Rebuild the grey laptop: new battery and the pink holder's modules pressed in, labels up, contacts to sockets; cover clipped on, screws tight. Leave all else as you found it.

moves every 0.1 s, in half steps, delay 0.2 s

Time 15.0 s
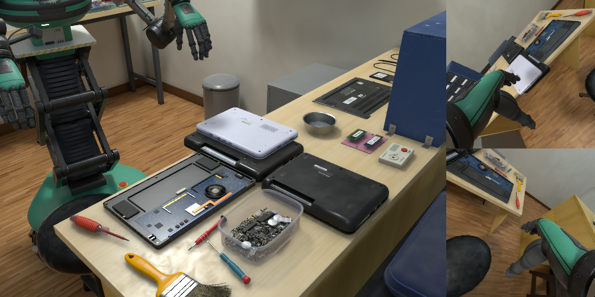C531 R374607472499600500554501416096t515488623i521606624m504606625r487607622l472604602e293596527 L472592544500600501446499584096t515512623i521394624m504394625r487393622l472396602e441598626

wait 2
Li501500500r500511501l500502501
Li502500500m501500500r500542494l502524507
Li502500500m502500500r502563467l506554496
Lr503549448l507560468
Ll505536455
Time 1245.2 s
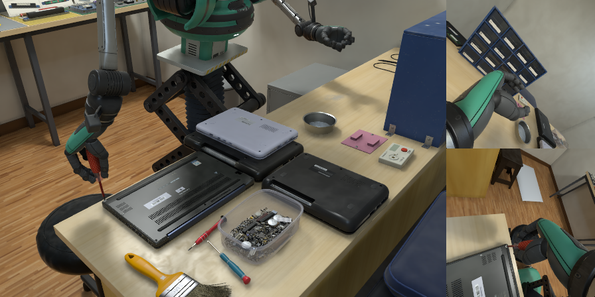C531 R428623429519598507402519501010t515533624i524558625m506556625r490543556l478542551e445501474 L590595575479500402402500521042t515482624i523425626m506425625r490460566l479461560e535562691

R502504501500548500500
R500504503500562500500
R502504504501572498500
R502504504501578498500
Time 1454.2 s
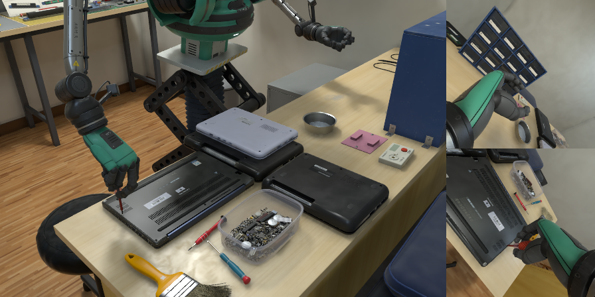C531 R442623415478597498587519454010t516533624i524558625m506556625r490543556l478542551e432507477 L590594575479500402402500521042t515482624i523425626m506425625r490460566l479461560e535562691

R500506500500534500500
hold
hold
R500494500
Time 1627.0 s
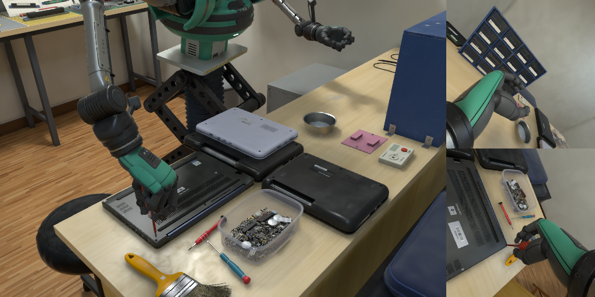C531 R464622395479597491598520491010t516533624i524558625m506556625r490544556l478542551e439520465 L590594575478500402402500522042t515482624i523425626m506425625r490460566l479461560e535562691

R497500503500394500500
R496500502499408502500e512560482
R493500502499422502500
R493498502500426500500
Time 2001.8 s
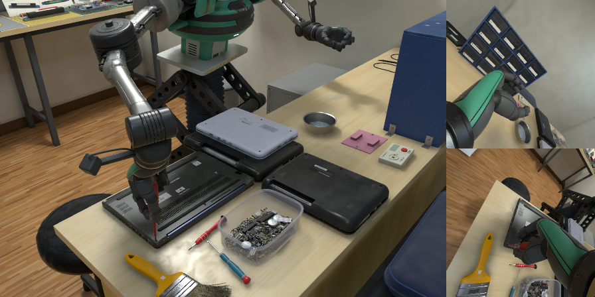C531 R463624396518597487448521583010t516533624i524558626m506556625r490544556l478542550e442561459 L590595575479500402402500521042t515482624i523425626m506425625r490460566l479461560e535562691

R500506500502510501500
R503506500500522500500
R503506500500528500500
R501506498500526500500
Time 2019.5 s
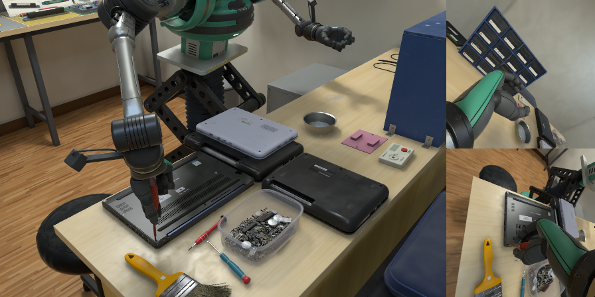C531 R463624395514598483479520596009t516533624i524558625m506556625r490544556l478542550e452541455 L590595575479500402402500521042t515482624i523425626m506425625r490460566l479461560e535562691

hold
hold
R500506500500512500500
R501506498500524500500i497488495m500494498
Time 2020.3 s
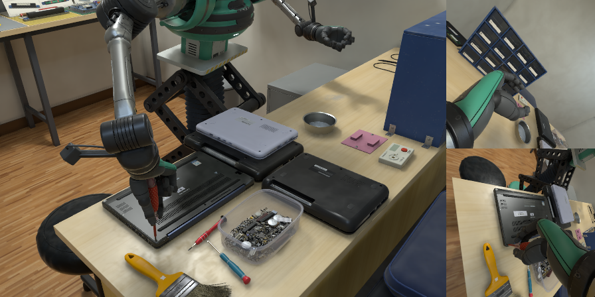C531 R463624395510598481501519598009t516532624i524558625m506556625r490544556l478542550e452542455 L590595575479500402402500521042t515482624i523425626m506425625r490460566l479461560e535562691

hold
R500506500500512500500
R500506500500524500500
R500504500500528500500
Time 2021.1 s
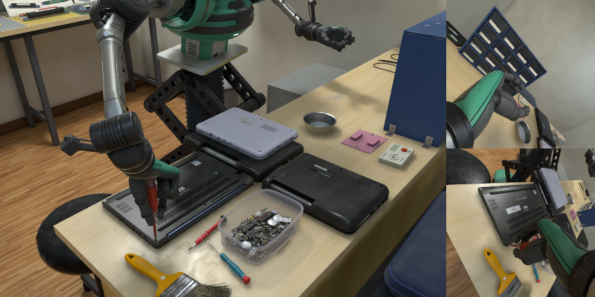C531 R463624395505598478526520595009t516532624i524558625m506556625r490544556l478542550e448542456 L590594575479500402402500521042t515482624i523425626m506425625r490460566l479461560e535562691

hold
hold
R499506502500510500500
R500506500500522500500
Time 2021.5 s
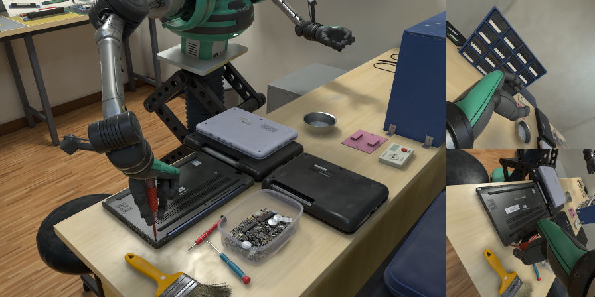C531 R463624395504598478527520594009t516532624i524558625m506556625r490544556l478542550e447542456 L590594575479500402402500521042t515482624i523425626m506425625r490460566l479461560e535562691

R498506499500528500500
R497506500500528500500
R499506502500518500500
hold
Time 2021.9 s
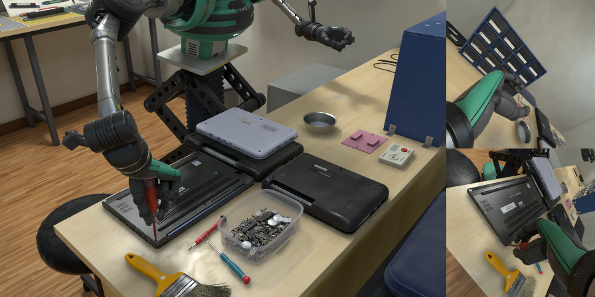C531 R463624395501597478541520589009t516532624i524558625m506556625r490544556l478542550e445543457 L590595575479500402402500521042t515482624i523425626m506425625r490460566l479461560e535562691

hold
R497506500502512501500
R497504500502524501500e475516508
R497504500500528500500
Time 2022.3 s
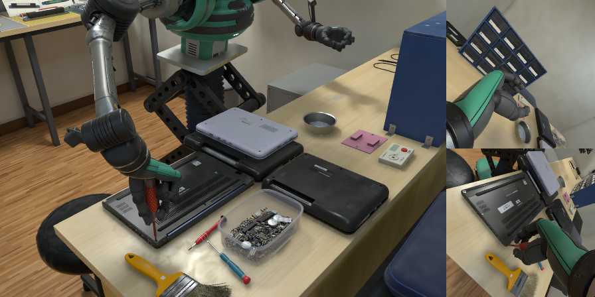C531 R463624395500597477546520586009t516532624i524558625m506556625r490544556l478542550e442543458 L590595575479500402402500521042t515482624i523425626m506425625r490460566l479461560e535562691

R497504500501526498500
R497504500500516500500
hold
R499504502500502500500
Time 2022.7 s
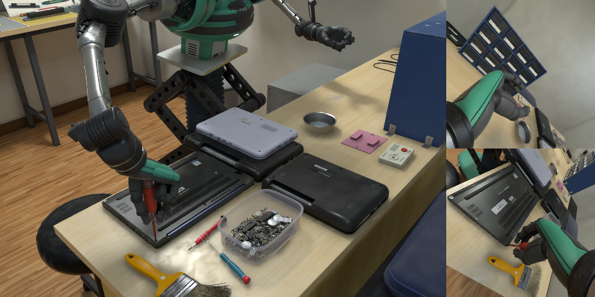C531 R463624395496598478562519576009t516532624i524558625m506556625r490544556l478542550e437546460 L590594575478500402402500522042t515482624i523425626m506425625r490460566l479461560e535562691

hold
hold
R499504502502510501500
R499504502502522501500
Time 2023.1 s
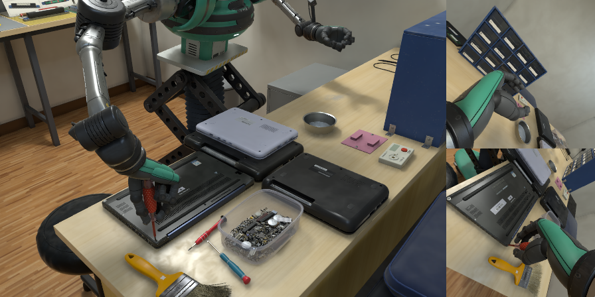C531 R463624395496597478563520575009t516532624i524558625m506556625r490544556l478542550e435548461 L590595575479500402402500521042t515482624i523425626m506425625r490460566l479461560e535562691

R499504502500528500500
R499504502500528500500
R499504502500518500500
hold
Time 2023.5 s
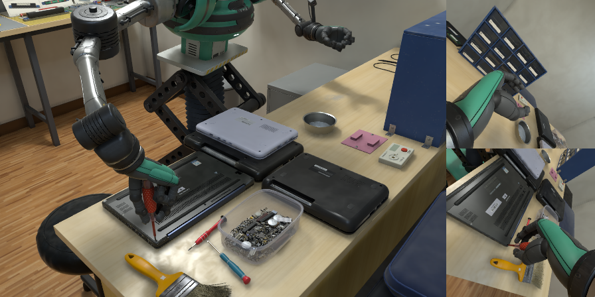C531 R463625395492598479574520565009t516532624i524558625m506556625r490544556l478542550e431555463 L590594575479500402402500521042t515482624i523425626m506425625r490460566l479461560e535562691

hold
R500504500500512500500t502521493m500494497
R500506500500524500500
R500506500500528500500
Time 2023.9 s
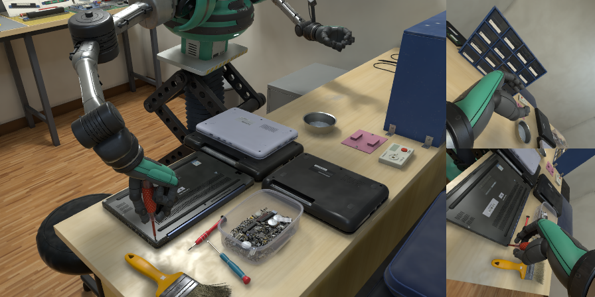C531 R463625395491597480578520560009t516532624i524558625m506556625r490544556l478542550e429558465 L590595575478500402402500522042t515482624i523425626m506425625r490460566l479461560e535562691

R498504499500526500500
R498506499502518501500
hold
R499504502
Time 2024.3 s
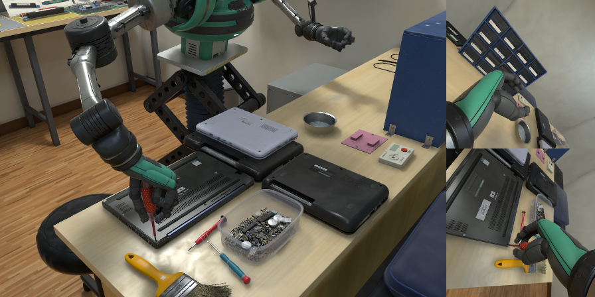C531 R463625395487597482588520544010t516532624i524557625m506556625r490544556l478542550e426561468 L590595575479500402402500521042t515482624i523425626m506425625r490460566l479461560e535562691

hold
hold
R500506500500510500500
R498506499500522500500
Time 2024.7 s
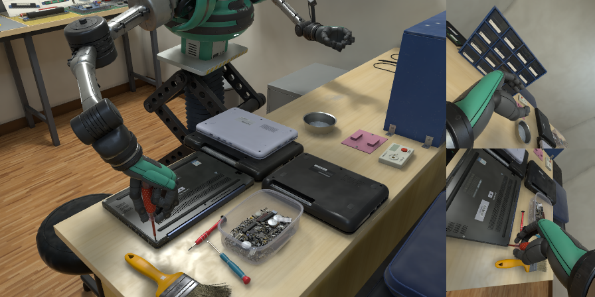C531 R463625395487597482588520543010t516532624i524557625m506556625r490544556l478542550e426562468 L590595575479500402402500521042t515482624i523425626m506425625r490460566l479461560e535562691

R498506499500528500500
R500506497501528498500
R500506497500518500500
hold
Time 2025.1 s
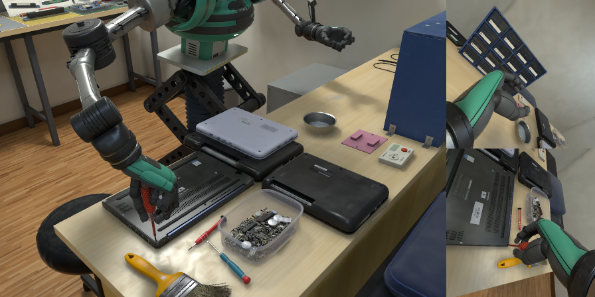C531 R463625395484597484594520529010t516532624i524557625m506556625r490544556l478542550e424563470 L590594575479500402402500521042t515482624i523425626m506425625r490460566l479461560e535562691

hold
R498500499
R497494500t501520493i498490496
R500488500t501519494
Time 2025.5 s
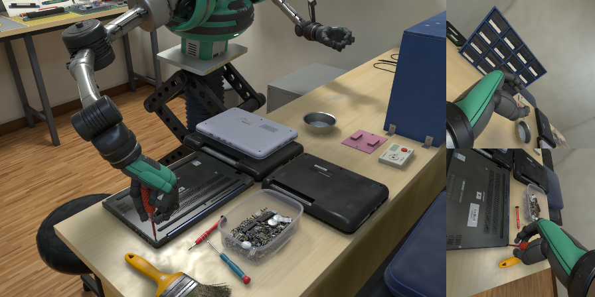C531 R463625395483597485595520524010t516532624i524558625m506556625r490544556l478542550e424564471 L590595575479500402402500521042t515482624i523425626m506425625r490460566l479461560e535562691

R500484500t501518494m500495497
R502488501
hold
hold
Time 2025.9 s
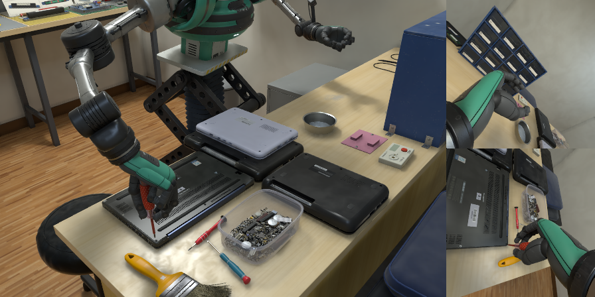C531 R463623395483597485595520524010t516532624i524558625m506556625r490544556l478542550e423564471 L590594575479500402402500521042t515482624i523425626m506425625r490460566l479461560e535562691

hold
R500500500500456500500
R500502503500412500500
R500500503500394500500t501517495i497490497e565408442
R496500502500394500500
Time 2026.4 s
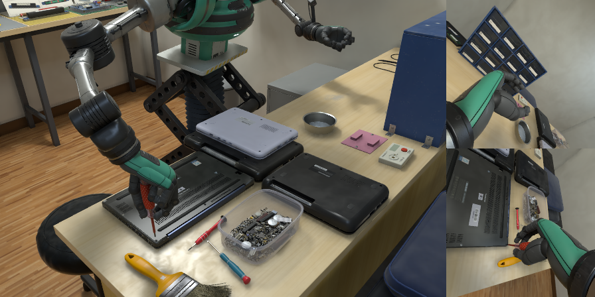C531 R463623395485597483592520535010t516532624i524558625m506556625r490544556l478542550e425563469 L590594575479500402402500521042t515482624i523425626m506425625r490460566l479461560e535562691

R494496501499394502500
R497498500498392499500i498490496
R500502503501390498500
R500504503500390500500
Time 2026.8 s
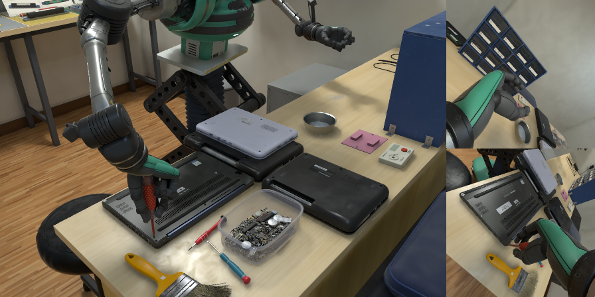C531 R463622395501597477541521589010t516532624i524558626m506556625r490544556l478542550e441543458 L590594575479500402402500521042t515482624i523425626m506425625r490460566l479461560e535562691

R500502500499392502500
R499500502499392502500e502486501
R497498500500392500500
R498498499498392499500
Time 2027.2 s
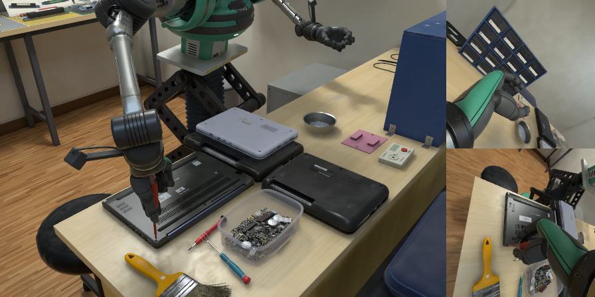C531 R464623395517597485465520592010t516532624i524558625m506556625r490544556l478542550e451540455 L590595574479500402402500521042t515482624i523425626m506425625r490460566l479461560e535562691

R498500499497392500500
R500500500497394500500
R500500500499398502500e456494516
R503502500499404502500
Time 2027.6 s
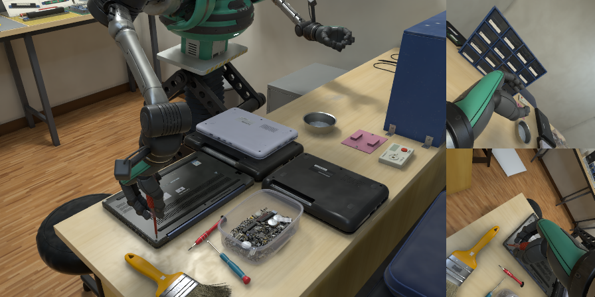C531 R463623396523597502410520539010t516532624i524558625m506556625r490544556l478542550e446537457 L590595575479500402402500521042t515482624i523425626m506425625r490460566l479461560e535562691

R503502500498402499500
R501500498498398499500
R497498500497394500500
R499500502498394499500
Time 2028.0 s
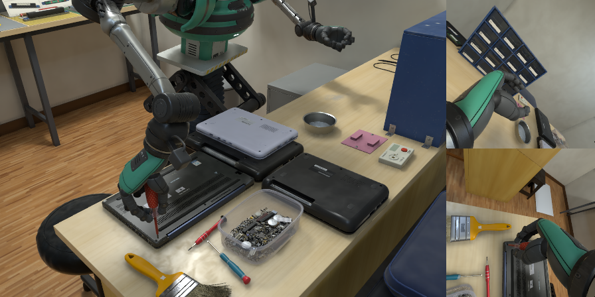C531 R464623396516597517407520469010t516532624i524558625m506556625r490544556l478542550e438533461 L590594575478500402402500522042t515482624i523425626m506425625r490460566l479461560e535562691

R500500500498394499500
R500500500498394499500
R500498500497396500500
R501498498497402500500
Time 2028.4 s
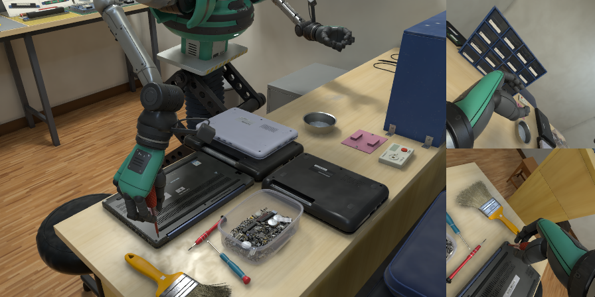C531 R463623396500597523456520413010t516532624i524558625m506556625r490544556l478542550e435522466 L590595575479500402402500521042t515482624i523425626m506425625r490460566l479461560e535562691

R501498498498424499500
R500500497498460499500
hold
hold
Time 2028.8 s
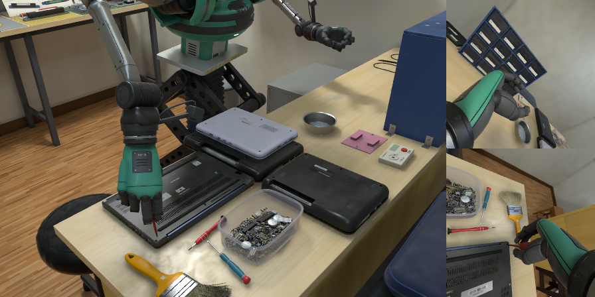C531 R462623396486597518516520403010t516532624i524558625m506556625r490544556l478542550e430520470 L590594575478500402402500522042t515482624i523425626m506425625r490460566l479461560e535562691

hold
R500500497
R498504493
R499506494
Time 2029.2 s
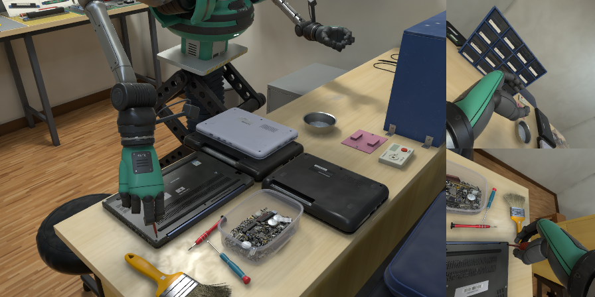C531 R462623395485598516526520406010t516532624i524558625m506556625r490544556l478542550e430520470 L590595575478500402402500522042t515482624i523425626m506425625r490460566l479461560e535562691

R500506497
hold
hold
hold
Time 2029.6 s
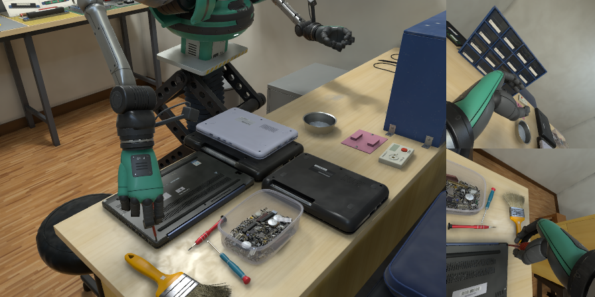C531 R462624394485598516526520406010t516532624i524558625m506556625r490544556l478542550e430521469 L590594575479500402402500521042t515482624i523425626m506425625r490460566l479461560e535562691

hold
R499502502
hold
hold
Rt501517494m500495498
hold
R502502501
hold
R502500501
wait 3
R499502502500508500500
R499504502502522501500
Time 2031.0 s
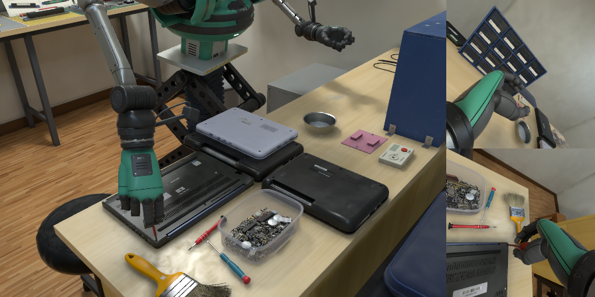C531 R462624395485598516526520405010t516532624i524558625m507556625r490544556l478542550e430521469 L590595575479500402402500521042t515482624i523425626m506425625r490460566l479461560e535562691

R499506502502540501500
R499508502503554500500
R497508503500560500500
R497508503500560500500
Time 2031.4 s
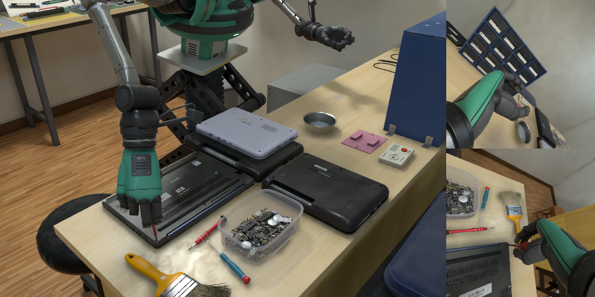C531 R462624395487597518511520403010t516532624i524558625m507556625r490544556l478542550e432520468 L590594575479500402402500521042t515482624i523425626m506425625r490460566l479461560e535562691

R499508502502544501500
R500508500502522501500
hold
hold
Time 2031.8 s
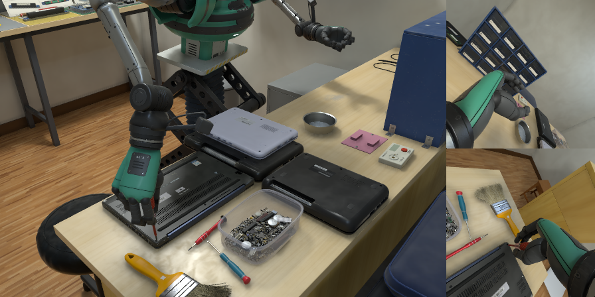C531 R462624395496598521473519406010t516532624i524558625m507556625r490544556l478542550e435521467 L590595575479500402402500521042t515482624i523425626m506425625r490460566l479461560e535562691

R499508502501502498500
R499508502501516498500
R499508502502532501500
R500510500502548501500
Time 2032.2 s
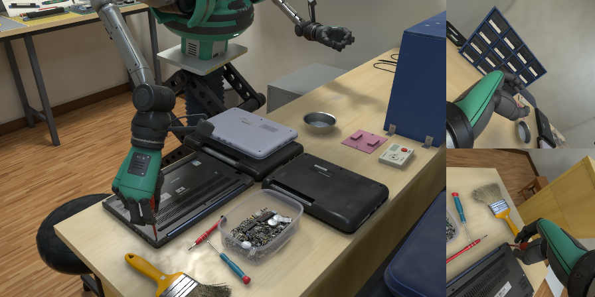C531 R462624395496598521470519407010t516532624i524558625m507556625r490544556l478542550e435521466 L590595575479500402402500521042t515482624i523425626m506425625r490460566l479461560e535562691

R498508499502558501500
R497508500503560500500
R497510500503554500500
R499510502500534500500
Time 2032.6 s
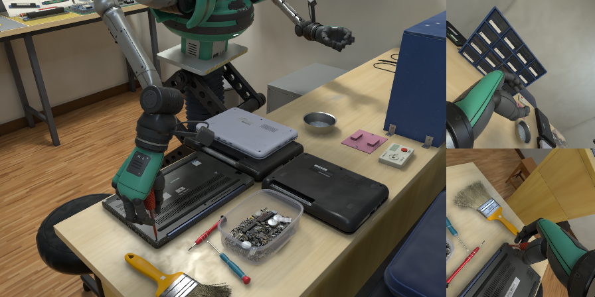C531 R462624395503598522443519420010t516532624i524557625m507556625r490544556l478542550e436524464 L590595575479500402402500521042t515482624i523425626m506425625r490460566l479461560e535562691

Rt502518494i498492497
hold
hold
R500508500502508501500
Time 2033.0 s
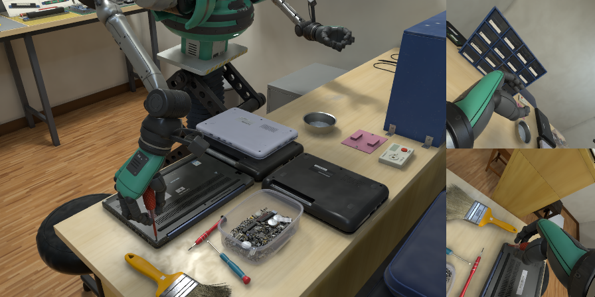C531 R462624396509598520424520438010t516532624i524557625m507556625r490544556l478542550e436528463 L590595575479500402402500521042t515482624i523425626m506425625r490460566l479461560e535562691

R500508500502524501500
R498510499502540501500
R497510500501554498500
R499508502501560498500
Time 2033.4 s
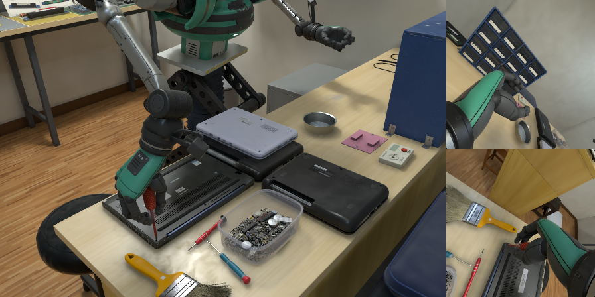C531 R462624396510598520420519444010t516532624i524558625m507556625r490544556l478542550e437530462 L590595575479500402402500521042t515482624i523425626m506425625r490460566l479461560e535562691

R499508502500560500500
R499508502502546501500
R497508500
R497508500500506500500
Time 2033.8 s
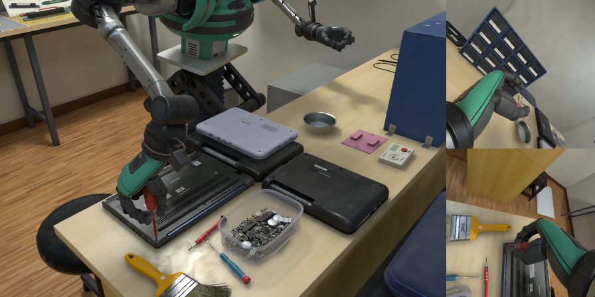C531 R463624396517598514404520480010t516532624i524558625m507556625r490544556l478542550e437539461 L590595575479500402402500521042t515482624i523425626m506425625r490460566l479461560e535562691

hold
R497508500
hold
hold
